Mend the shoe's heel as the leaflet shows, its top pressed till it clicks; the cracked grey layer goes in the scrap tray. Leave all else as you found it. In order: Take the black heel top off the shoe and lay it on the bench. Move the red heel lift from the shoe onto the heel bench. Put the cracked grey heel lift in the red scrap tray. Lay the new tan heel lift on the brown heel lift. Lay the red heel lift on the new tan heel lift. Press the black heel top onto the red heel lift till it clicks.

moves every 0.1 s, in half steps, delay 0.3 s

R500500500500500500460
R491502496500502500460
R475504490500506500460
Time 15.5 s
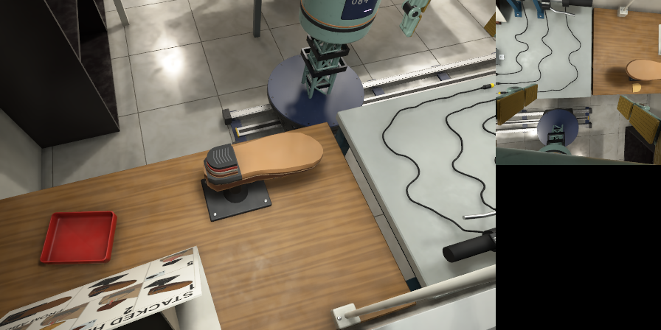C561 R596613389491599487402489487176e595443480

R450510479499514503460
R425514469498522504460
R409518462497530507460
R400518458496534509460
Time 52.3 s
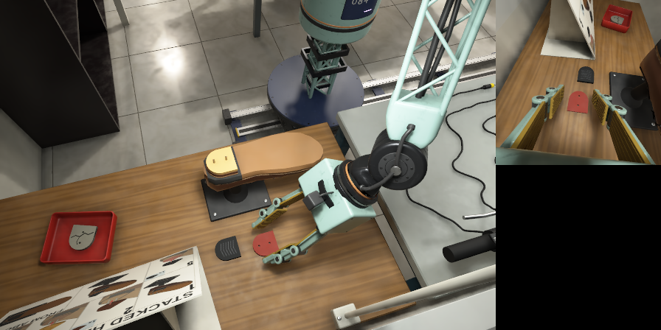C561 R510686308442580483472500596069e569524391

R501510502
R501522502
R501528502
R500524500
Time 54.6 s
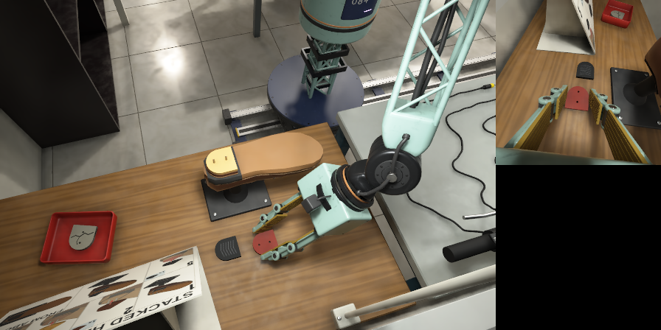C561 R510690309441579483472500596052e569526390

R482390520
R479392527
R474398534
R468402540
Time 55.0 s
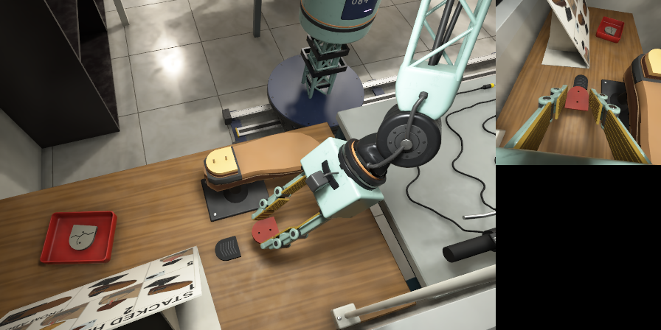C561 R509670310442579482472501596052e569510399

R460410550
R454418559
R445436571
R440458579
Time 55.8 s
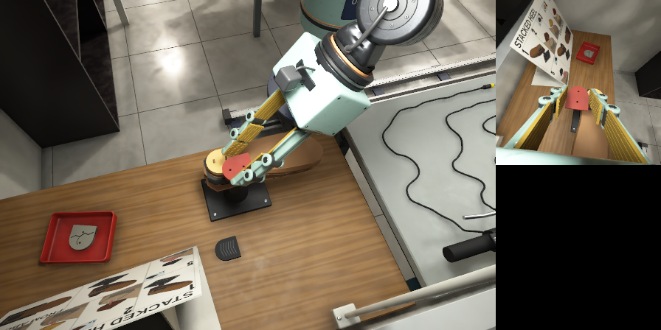C561 R493634331442580482472501596052e562480424

R499522503
hold
hold
hold
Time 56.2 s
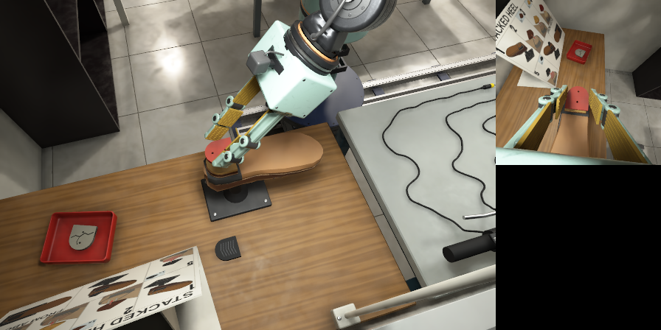C561 R486640341442580483472500596052e556480426

hold
R498504501
R499508498
R499510498
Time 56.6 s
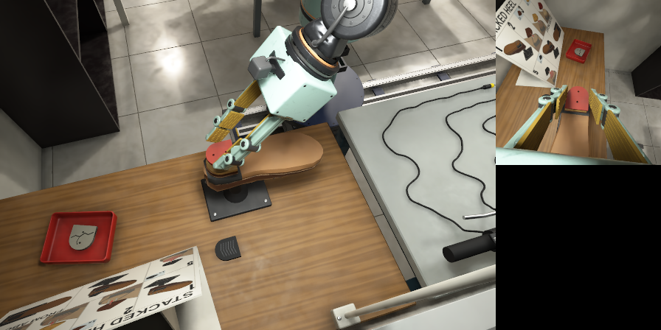C561 R486641341442580484473500596052e556481425

R500510500
R500510500
R500512500
R500512500
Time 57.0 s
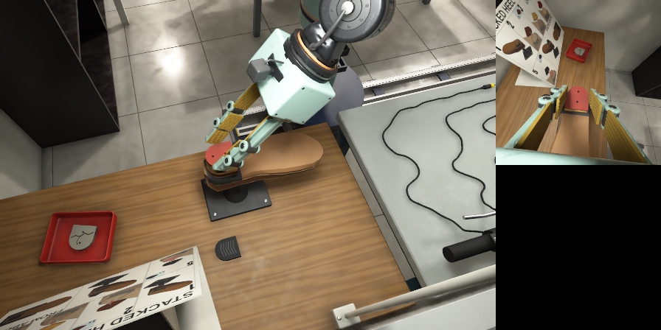C561 R486642340442580484473500596052e556482424

R500510500
R500510500
R500510500500500500514
hold
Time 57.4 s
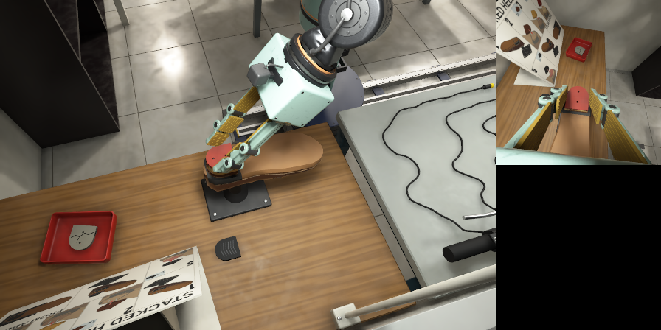C561 R486645340442580484473500596052e556483423

R500502500
hold
hold
hold
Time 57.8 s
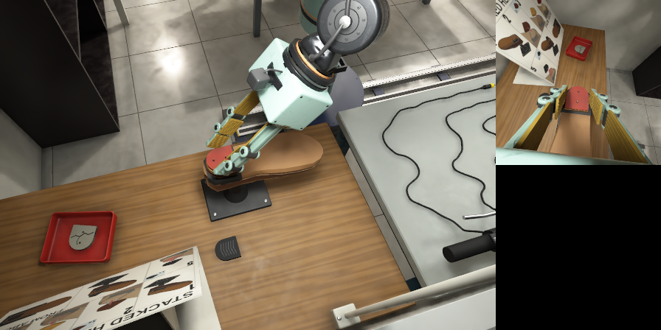C561 R486647340442580484473500596059e555485422

R500484500
R501468497
R501458483
R502462461
R502472431
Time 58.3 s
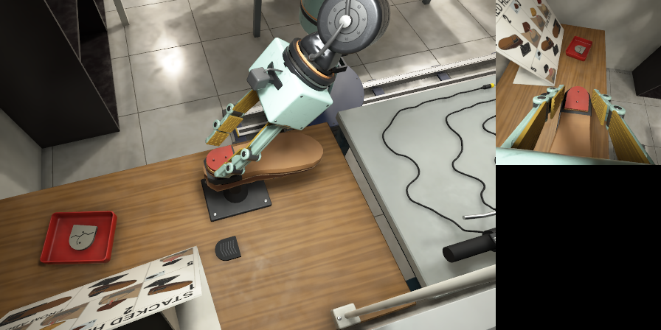C561 R486646340442580484473500596067e555484422

R505484408
R505514401
R507542407
R506568421
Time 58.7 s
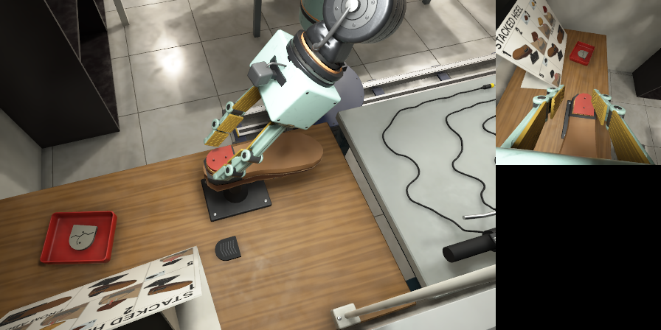C561 R486637333442580484473500596067e557483423

R504586437
R501596455
R500602469495496503500
R500606481
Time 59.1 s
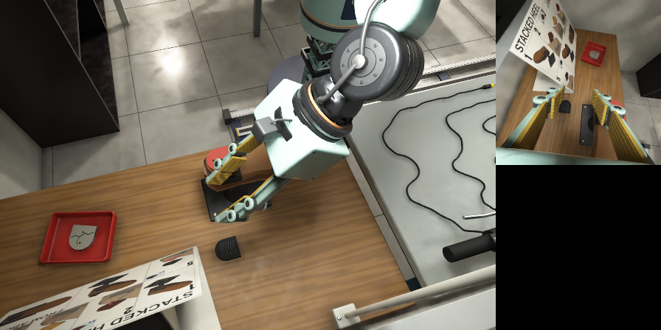C561 R488644314442581486474498596067e558497411

R499608487
R498604492
R498596497
R498574501
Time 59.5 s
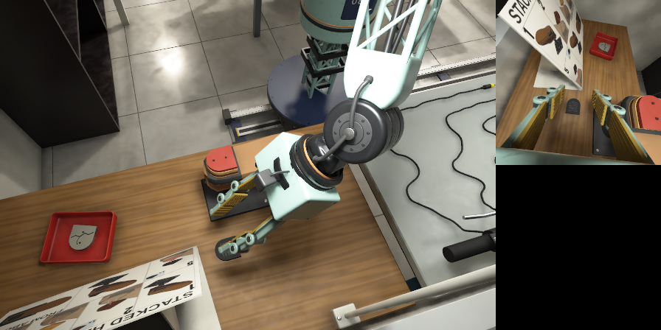C561 R488665307442580485473498596067e557513399

R498550504
R499524503
hold
hold
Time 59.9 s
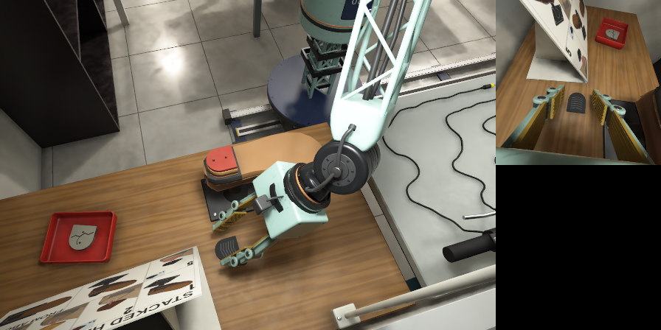C561 R488684305441579485473499596067e555527393

hold
R501512502
R501522502
R500528500
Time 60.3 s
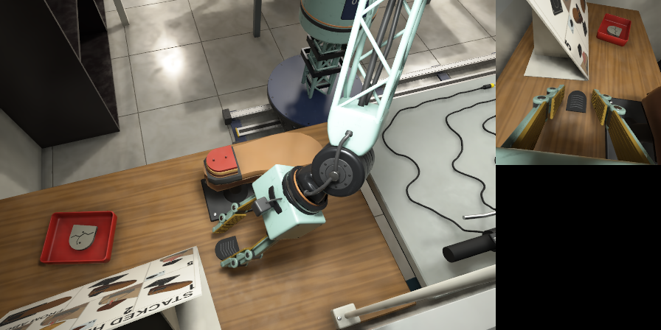C561 R488687306441579483472500596067e554528392

R500524500
R500516500
R500510500
hold
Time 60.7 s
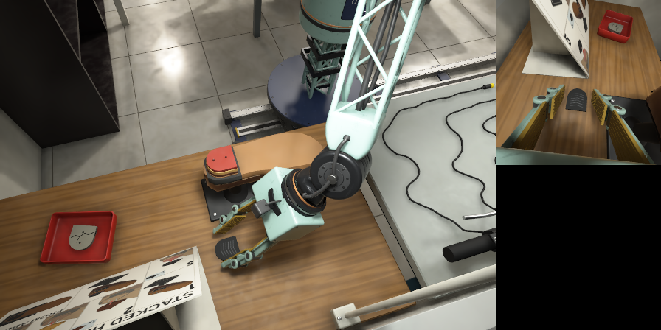C561 R488691306442579484472500596067e554531391

hold
hold
R500500500500500500474
hold
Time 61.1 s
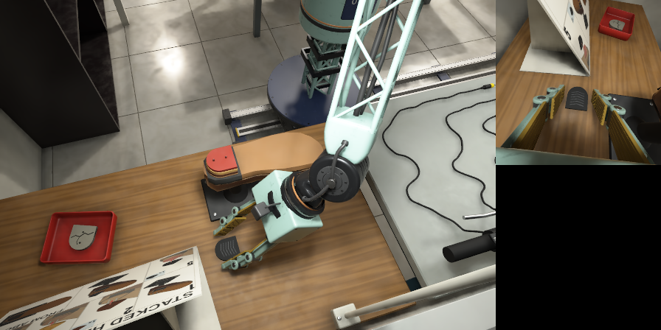C561 R488694306441579483472500596067e554533390

hold
hold
hold
hold
hold
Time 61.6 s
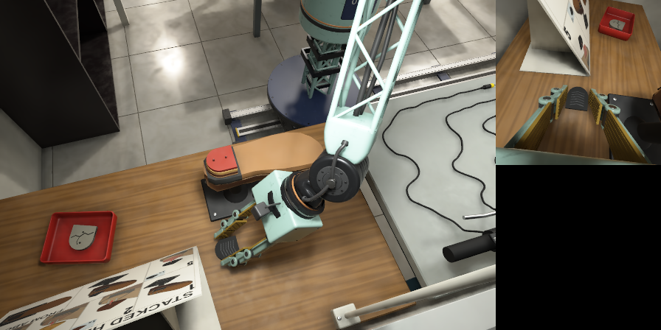C561 R488694306441579483472500596050e554533390

hold
R500484500500500500490
R500464500
R501434502
R499414503
R500398507
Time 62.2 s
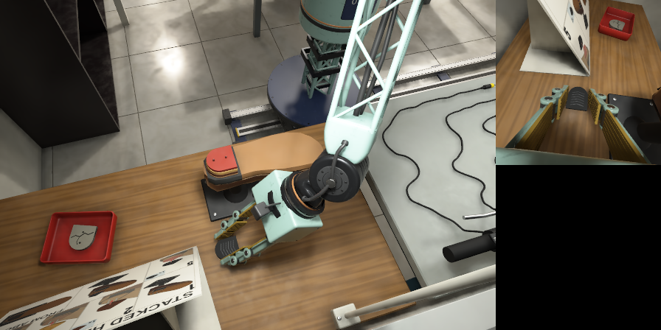C561 R487693306441579483472500596048e554532390

R499392510
R498392515
R498394520
R499396529
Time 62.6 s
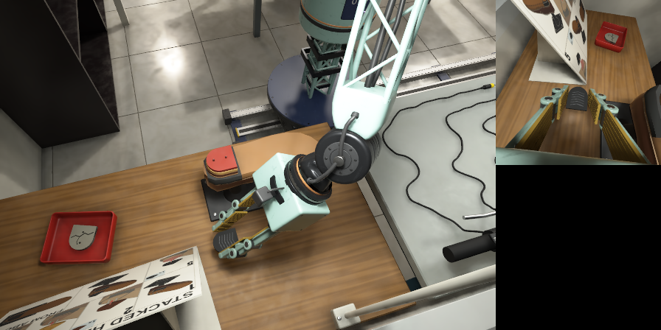C561 R488676306441579482472501596047e555520396

R498400539
R496406554
R494418567
R495438585
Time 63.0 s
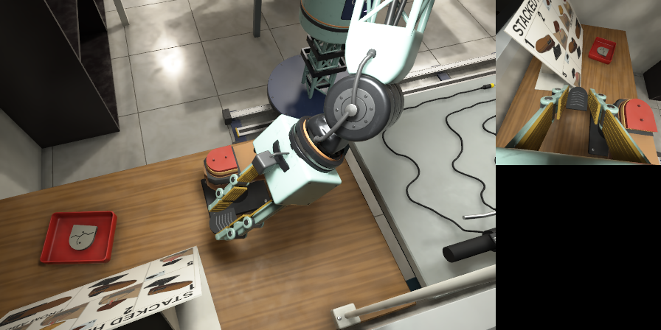C561 R488654311442579482472501596047e557503406

R495462595
R495494592
R495518580
R495534550
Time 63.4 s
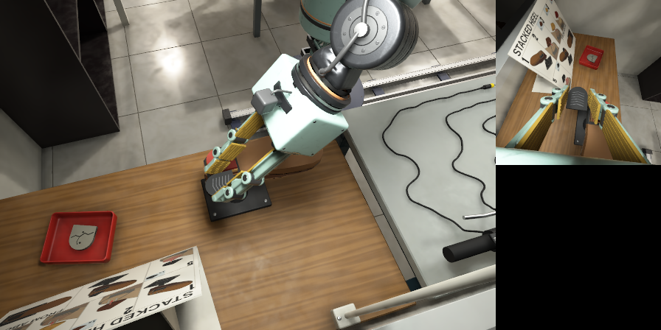C561 R487637324442579482471501596047e558486420

R497534523
R500524504
R500510500
hold
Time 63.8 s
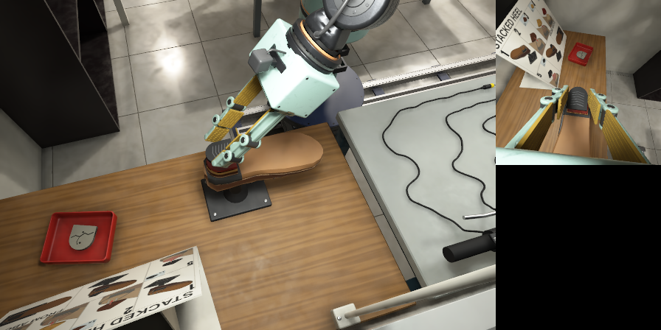C561 R486638340441579482471501596047e557480427

hold
R500504500
R500508500
R500512500
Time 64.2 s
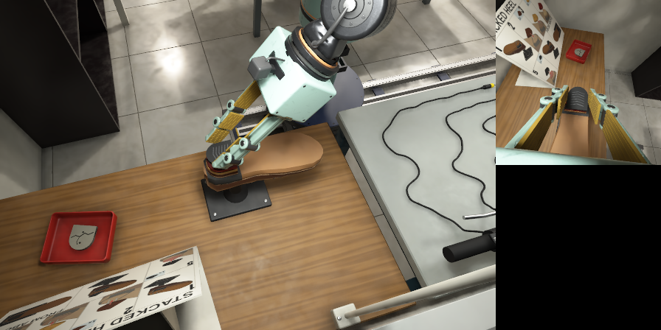C561 R486641341441579483472500596048e556481425

R500512500
R502512499
R500510500
R500506500
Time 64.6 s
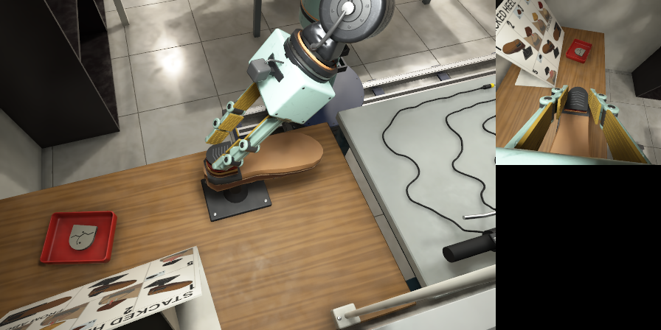C561 R486643341441579483472500596049e556482424

hold
hold
R500508500500500500500
R500514500
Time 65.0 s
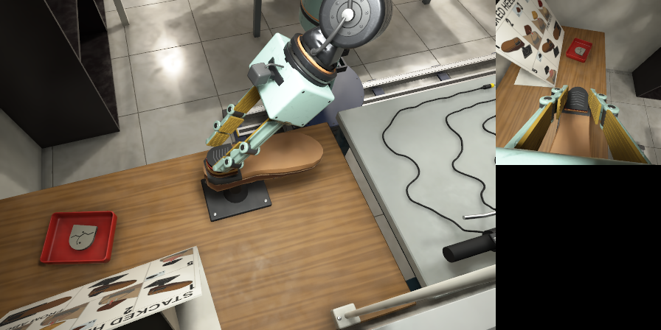C561 R486644341441579483472500596049e556483423

R500518500
R500522500
hold
hold
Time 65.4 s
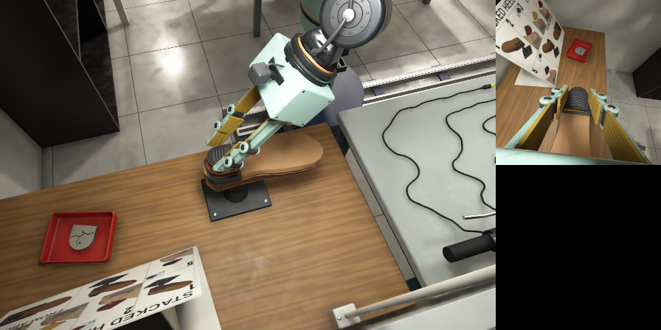C561 R486644341441579483472500596049e556483423

R498514501
R498508501
R500502500
R500500500
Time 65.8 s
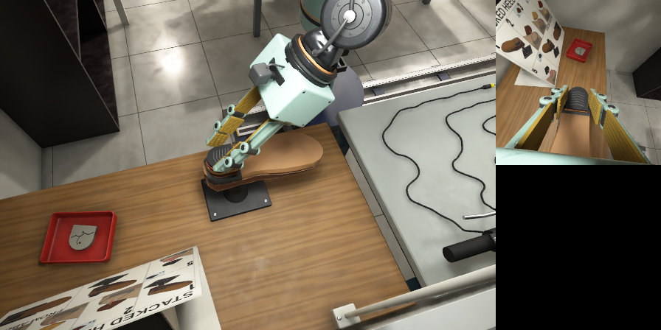C561 R486645341441579483472500596049e556484423

R500498500
hold
hold
R500500500500500500524
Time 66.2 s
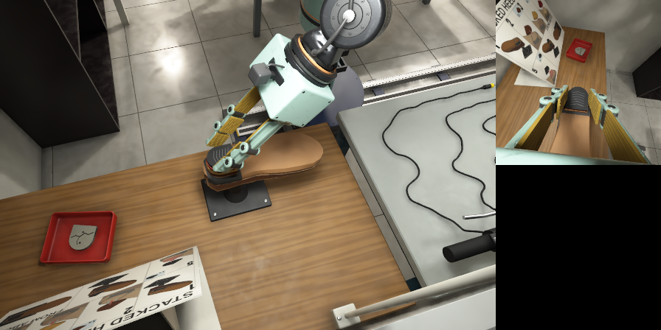C561 R486645341441579483472500596049e556483423

hold
hold
hold
hold
hold
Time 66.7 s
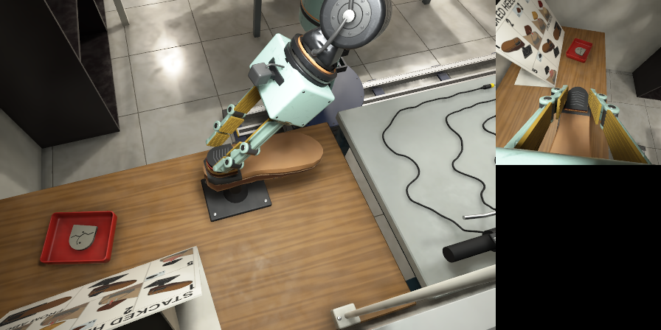C561 R486644340441579483472500596055e556483423

R500496500
R500486500
R503468501
R511448503
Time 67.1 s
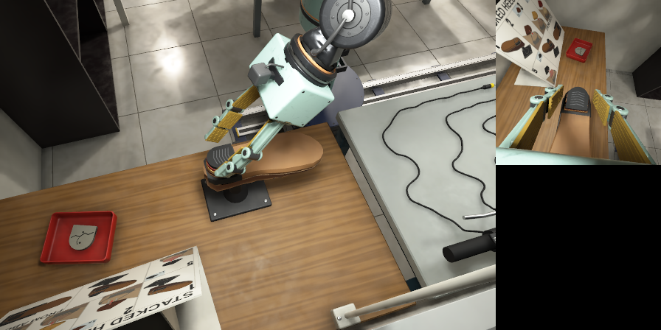C561 R486644341441579483472500596074e556483423

R522436505
R535430511
R541436513
R542446512
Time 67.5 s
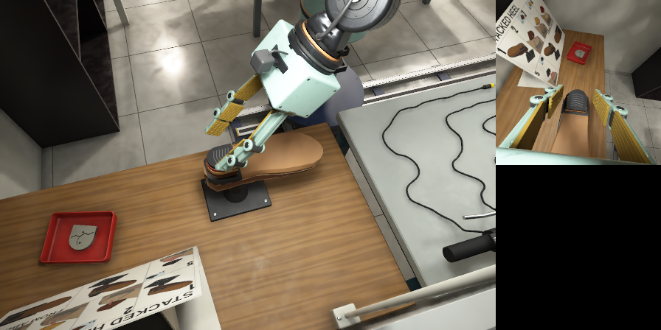C561 R487636341441579483472501596074e557479426

R535462507
R522478505
R512490504
hold
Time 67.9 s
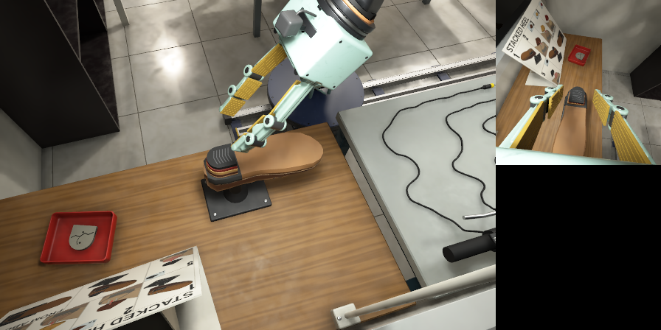C561 R496624343441579482472501596074e564471435

hold
hold
hold
hold
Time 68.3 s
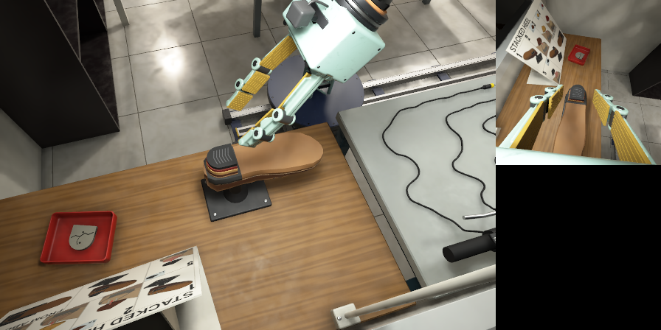C561 R498622344441579483472500596074e566468437

hold
hold
hold
hold
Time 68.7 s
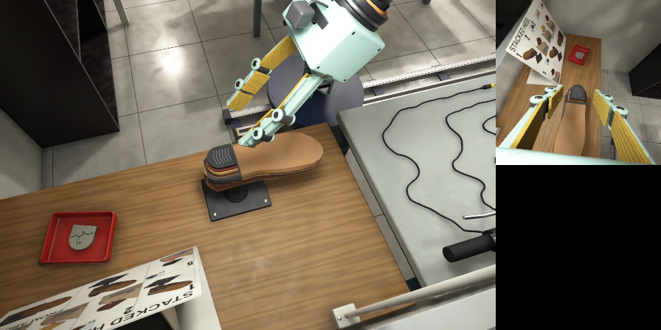C561 R498622344441579483472500596074e566469437

hold
hold
hold
hold
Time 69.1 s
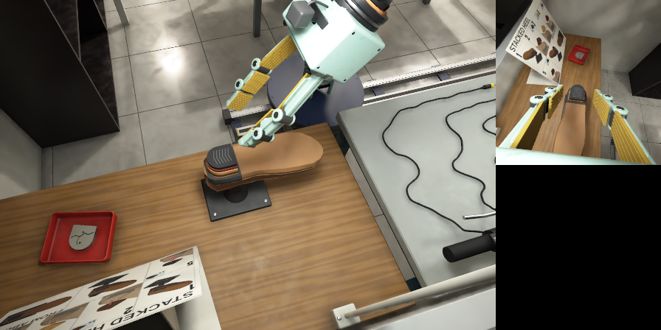C561 R498622344441579483472500596074e566469437

done
